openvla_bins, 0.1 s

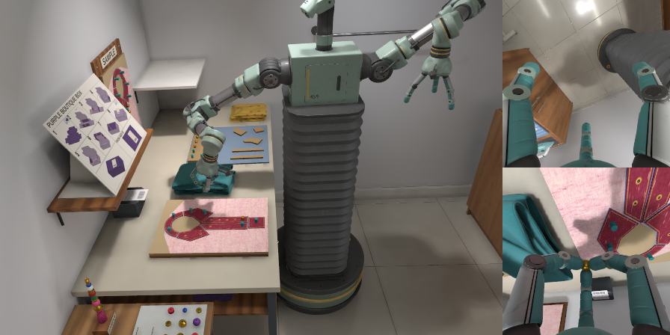R -196 80 1639, -23 76 60, -70 30 -65, 10, tips 0 -14 131, 11 7 131, -11 6 131. L 626 -243 1392, 5 83 55, -100 5 2, 142, tips 0 82 147, 71 -41 147, -71 -41 147. Base. Camera 1073, -5 -84 -55

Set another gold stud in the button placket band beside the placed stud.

145 140 120 128 131 128 0 128 128 128 128 128 128 128 128 128 128 128 128 128 128 128 255 128 128 128 128 128 128 128 128 128 128 128 128
